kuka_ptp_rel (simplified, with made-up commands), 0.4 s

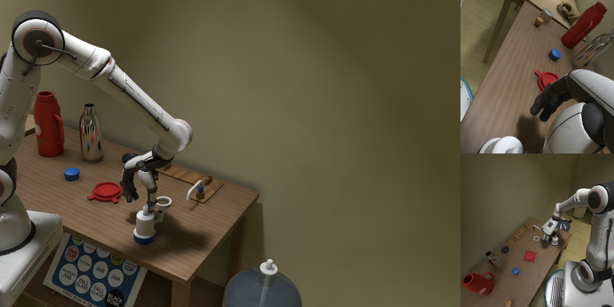R joints 61 17 118 11 77 -158, 331 -292 108, -3 -5 -100, 56 82 -6, 66, tips 21 23 178, 34 110 178, 9 110 178, -14 57 94, -30 55 85. Torso joints 522. Base. Camera -750 -604 877, 89 4 -46, 10 -99 10

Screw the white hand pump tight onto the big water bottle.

PTP_REL {A1 3.86, A2 -1.22, A3 -1.20, A4 -1.52, A5 2.58, A6 0.24}
GRIP(66.3)
SET_thumb({thumb_x 1.8, thumb_y 2.0, thumb_z -1.1})
SET_torso({t1 1.3})
